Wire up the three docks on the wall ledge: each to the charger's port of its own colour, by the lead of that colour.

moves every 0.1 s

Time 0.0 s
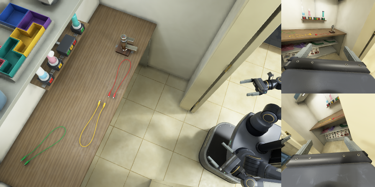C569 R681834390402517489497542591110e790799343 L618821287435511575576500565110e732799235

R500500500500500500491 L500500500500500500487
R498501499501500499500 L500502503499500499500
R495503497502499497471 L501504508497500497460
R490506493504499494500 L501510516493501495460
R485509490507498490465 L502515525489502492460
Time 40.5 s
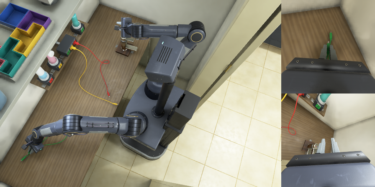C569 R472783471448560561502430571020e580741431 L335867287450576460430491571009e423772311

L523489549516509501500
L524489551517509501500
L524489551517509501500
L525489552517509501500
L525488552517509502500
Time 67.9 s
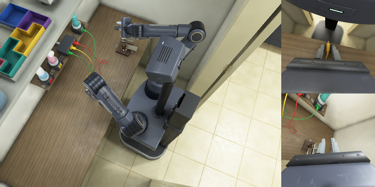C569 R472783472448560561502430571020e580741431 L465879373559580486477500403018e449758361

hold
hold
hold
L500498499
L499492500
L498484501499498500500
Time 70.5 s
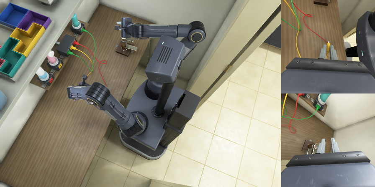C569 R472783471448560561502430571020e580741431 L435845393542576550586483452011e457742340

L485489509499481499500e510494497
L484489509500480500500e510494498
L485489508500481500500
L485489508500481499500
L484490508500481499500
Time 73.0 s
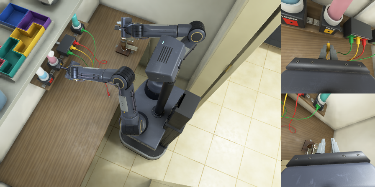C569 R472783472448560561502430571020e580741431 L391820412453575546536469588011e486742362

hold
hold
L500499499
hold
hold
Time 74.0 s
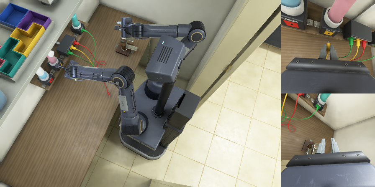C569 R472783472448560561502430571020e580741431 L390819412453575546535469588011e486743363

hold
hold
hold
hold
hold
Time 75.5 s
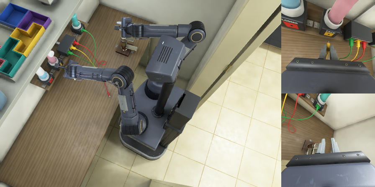C569 R472783472448560561502430571020e580741431 L389819413453575546535469588011e485743364

L486499504
L488499503
L491499503500500501500
L492499503
L492499503500499501500
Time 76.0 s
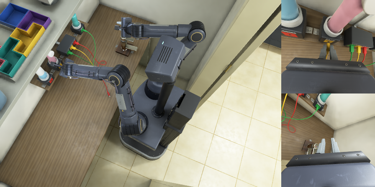C569 R472783471448560561502430571020e580741431 L383819415453576545535469588011e480746367

L490499503501499502500
L489499504502499503500
L489499504502499503500
L490499504
L489499504
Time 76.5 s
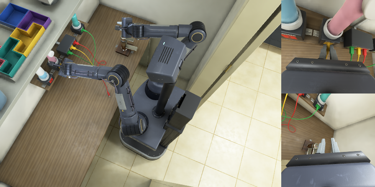C569 R473783471448560561502430571020e580741431 L381819416452575545535469588011e479748368

L490499503
L496499501501499502500
L501499498500500500500
L502499498
hold
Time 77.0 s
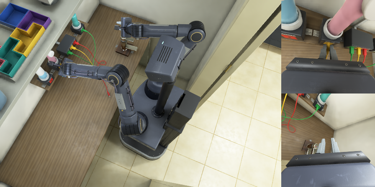C569 R472783472448560561502430571020e580741431 L381819416453576545535469588011e479747367

hold
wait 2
L502499498
L503498497
hold
hold
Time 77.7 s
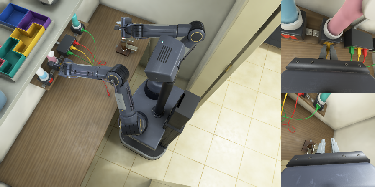C569 R472783472448560561502430571020e580741431 L381819416452575545535469588011e479747367

L503498497500500500511
hold
hold
hold
hold
hold
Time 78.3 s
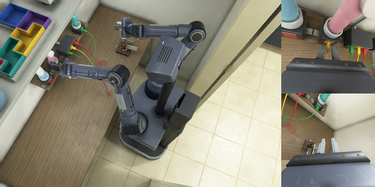C569 R472783471448560561502430571020e581741431 L382819415452575545535469588022e480746367

R499500499 L500499499
R497504495 L503495496
R493510490 L507488492
R486519482502501498500 L514478485500501500500
R478527475504501496500 L519470477499503501500
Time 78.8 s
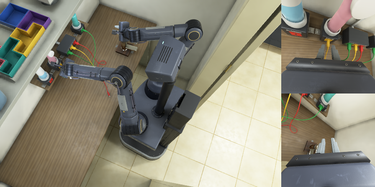C569 R467789467450560562501428570020e576739431 L386813411452575546536469588022e484743363

R475532471505500494500 L520468469498508503500
R474534469504499492500 L519470461497512504500
R475536467503498490500 L516474455497514505500
R477537467501496489500 L514478453496515506500e507482447
R480538466499493488500 L513481452496516506500e506487447
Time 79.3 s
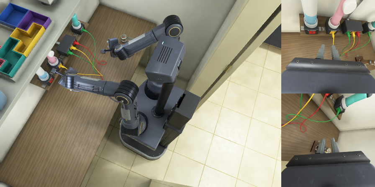C569 R454808450457564564485426565020e548733433 L395799390457574552558479579022e491732340

R483540465496491488500 L513482450496517506500
R486537467494489489500 L511483450495517506500
R488534469492487489500 L511483450495517507500
R491532472491486490500 L511484450495517507500
R493527475491486492509 L511485452495516506500
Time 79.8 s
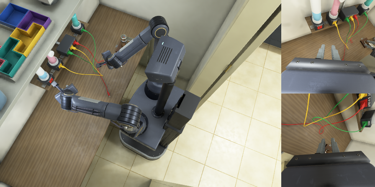C569 R448827433460579546457439567020e530734432 L401790364465574558581492558022e495730312

R495525478490485492500e489502501 L512483453494515506500
R496522480490485492500 L512483458495513505500e513499507
R497521480490485493500 L509486468497509503500e509499513
R497520481490485494500 L506490479
R498517483490485494500 L504494490
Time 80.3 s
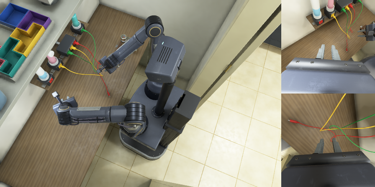C569 R445839423463590521432458560029e524736434 L406784348471575559589499545022e501730314

R500516484490485494500 L502497497
R500515485490485495500
R500515485490484495500
R501514485490484495500
R501513485490484495500
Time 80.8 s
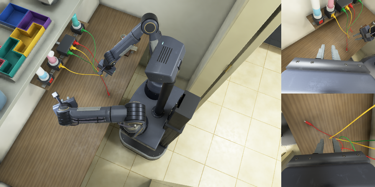C569 R445847415470595494414476545029e519741443 L406784347471575559589500545022e501730314

R502512486490484495500
R502512487490484495500
R502511488491484496500
R502510488491484496500e488526528
R503510489491484496500e488531530
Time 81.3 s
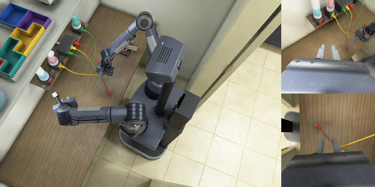C569 R446853408484594471403490520029e512752456 L406784347471575559589500545022e501730314

R503510489490484496500e488536531
R503509489491484496500e488538529
R503508490491484497500e487535523
R504508490491483497500
R504509490491483497500e485536515
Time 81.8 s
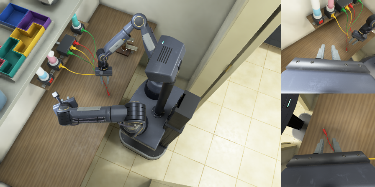C569 R447858403502589454400498491029e505770469 L406784347470575559589500545022e501729314

R504510490491484496500e485541515
R504511490492484497500e484538510
R504513488492484498500
R505516487493486498500
R504516489495490498500
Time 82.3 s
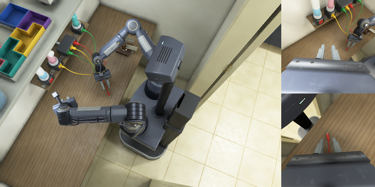C569 R449865397521580445407500464029e497789473 L406784347471575559589500545022e501730314

R503514492497494499500
R502508495
hold
hold
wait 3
L501499501
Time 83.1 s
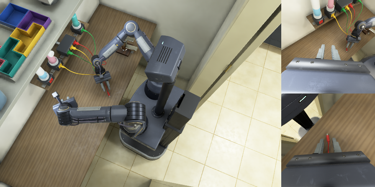C569 R450868396524579444408500461029e494793472 L406784347471575559589500545022e501730314

hold
hold
hold
R502503498
R503507497
R504514494
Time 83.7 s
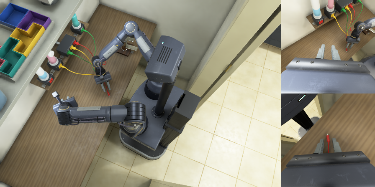C569 R450870395524579444408500461029e494794472 L406784348471575559589500545022e501730314

R504518492
R504518492
R504515494
R503510496
R501505497
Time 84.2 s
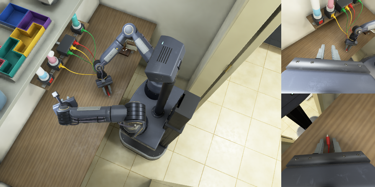C569 R452878392524579444408500461029e491799472 L406784348471575559589500545022e501730314

R501502498
hold
hold
R501499501500500500471
hold
hold
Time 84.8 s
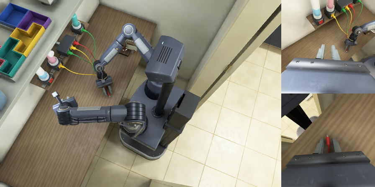C569 R452879392524579444408500461029e491799472 L406784348471575559589500545022e501730314

hold
hold
hold
R500499500
R500492500
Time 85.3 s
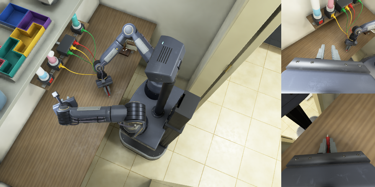C569 R452879392524579444408500461011e491799472 L406784348471575559589500545022e501730314

R499484501501501500500
R496473502502506499500
R491466503502511497500
R489469503503515496500
R487475501503517497500e508484500
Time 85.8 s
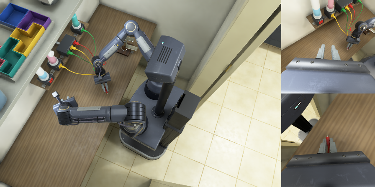C569 R448866393518581444403504474011e494790471 L406784348471575559589500545022e501730314

R486478500503519498500e507485499
R485479500503519498500e506482497
R485480499503519498500e505483496
R484481499503519499500e505488497 L501500499
R483481499503519500500e504487496
